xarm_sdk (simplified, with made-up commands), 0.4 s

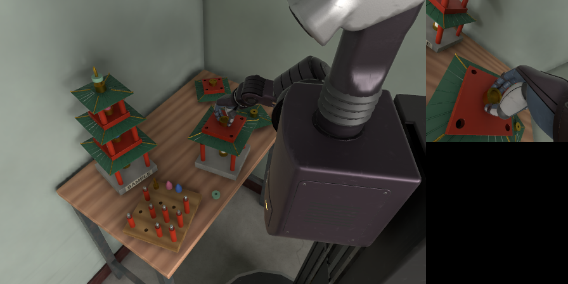R 242 -435 972, 0 -2 -100, 78 -63 1, 26, tips 14 19 104, 21 58 105, 5 57 105, -9 36 47, -18 35 43. Base. Camera 171 329 1703, 10 -67 -74, -99 -14 0
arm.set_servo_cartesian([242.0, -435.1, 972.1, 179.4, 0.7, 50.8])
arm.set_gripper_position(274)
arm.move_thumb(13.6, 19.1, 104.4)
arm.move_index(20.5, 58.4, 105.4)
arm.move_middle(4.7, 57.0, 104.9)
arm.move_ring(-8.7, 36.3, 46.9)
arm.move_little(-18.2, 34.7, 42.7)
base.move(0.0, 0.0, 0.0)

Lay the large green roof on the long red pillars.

arm.set_servo_cartesian([241.5, -434.6, 969.4, 179.4, 0.7, 50.8])
arm.set_gripper_position(116)
arm.move_thumb(16.0, 48.2, 94.2)
arm.move_index(18.0, 42.8, 101.1)
arm.move_middle(5.1, 44.5, 100.1)
arm.move_ring(-9.0, 35.8, 46.4)
arm.move_little(-17.9, 34.7, 42.7)
base.move(-0.1, -0.1, 0.0)
